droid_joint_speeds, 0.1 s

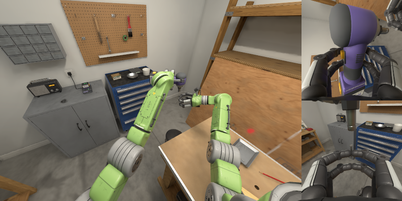R joints 27 24 52 33 108 -113 55, 690 -238 249, 48 81 -33, 86 -51 1, 0, tips 18 -7 131, 18 7 131, -18 6 130, -18 -6 131. L joints -33 27 71 30 7 -69 34, 727 -164 398, 87 -35 -36, -37 5 -93, 44, tips 19 38 146, 18 -22 145, -18 -24 145, -18 32 146. Torso joints 744. Base. Camera 124 -7 703, 78 -4 -62, -5 -100 0

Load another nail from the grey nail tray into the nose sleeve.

[0.06, -0.11, 0.10, 0.06, 0.08, -0.08, 0.06, 1.00, 0.000, 0.000, 0.000, 0.000, 0.000, 0.000, 0.000, 0.000, 0.000, 0.000, 0.000, 0.000, -0.07, -0.06, 0.07, 0.05, -0.06, -0.06, 0.06, 0.77, 0.000, 0.000, 0.000, 0.000, 0.000, 0.000, 0.000, 0.000, 0.000, 0.000, 0.000, 0.000, 0.000, -0.083, -0.042, -0.09]
